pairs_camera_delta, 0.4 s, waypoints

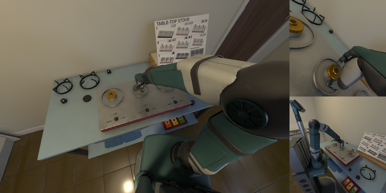R -32 -63 683, -1 54 84, -45 -76 48, 35, tips 15 12 124, 15 81 125, 6 44 71. Base. Camera 658, 0 -54 -84

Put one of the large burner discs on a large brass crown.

position x=+4 y=-62 z=-7 rotation rx=+0.2 ry=+1.4 rz=+2.1 grip=+10 thumb thumb_x=+0 thumb_y=-7 thumb_z=+0 index index_x=+0 index_y=+7 index_z=+0 middle middle_x=+0 middle_y=+0 middle_z=+3 | base forward=+0 left=+0 turn_left=+0.0
